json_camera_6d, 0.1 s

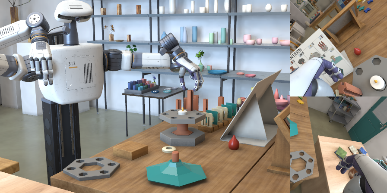R -351 -61 1419, 2 98 21, 29 20 -94, 67, tips 15 6 124, 24 88 125, 7 88 126, -10 41 66, -21 39 59. L 199 -39 1738, 4 97 22, -87 -7 48, 39, tips 15 -19 124, 24 -72 125, 6 -74 125, -9 -41 57, -22 -42 51. Base. Camera 547, -2 -98 -21
{"right": {"position": [-0.351, -0.061, 1.419], "rotation": [0.957, -0.080, 0.278, 0.289, 0.197, -0.937], "gripper": 0.067, "thumb": [0.015, 0.006, 0.124], "index": [0.024, 0.088, 0.125], "middle": [0.007, 0.088, 0.126], "ring": [-0.010, 0.041, 0.066], "little": [-0.021, 0.039, 0.059]}, "left": {"position": [0.199, -0.039, 1.738], "rotation": [-0.487, 0.216, -0.846, -0.873, -0.071, 0.483], "gripper": 0.039, "thumb": [0.015, -0.019, 0.124], "index": [0.024, -0.072, 0.125], "middle": [0.006, -0.074, 0.125], "ring": [-0.009, -0.041, 0.057], "little": [-0.022, -0.042, 0.051]}, "base": [0.000, 0.000, 0.000]}

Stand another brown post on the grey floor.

{"right": {"position": [-0.351, -0.061, 1.419], "rotation": [0.957, -0.080, 0.278, 0.289, 0.197, -0.937], "gripper": 0.068, "thumb": [0.015, 0.005, 0.124], "index": [0.024, 0.088, 0.125], "middle": [0.006, 0.088, 0.125], "ring": [-0.010, 0.041, 0.066], "little": [-0.021, 0.039, 0.059]}, "left": {"position": [0.196, -0.072, 1.754], "rotation": [-0.521, 0.212, -0.826, -0.852, -0.079, 0.517], "gripper": 0.043, "thumb": [0.015, -0.018, 0.124], "index": [0.024, -0.076, 0.125], "middle": [0.006, -0.077, 0.125], "ring": [-0.010, -0.041, 0.062], "little": [-0.021, -0.040, 0.056]}, "base": [0.000, 0.000, 0.000]}
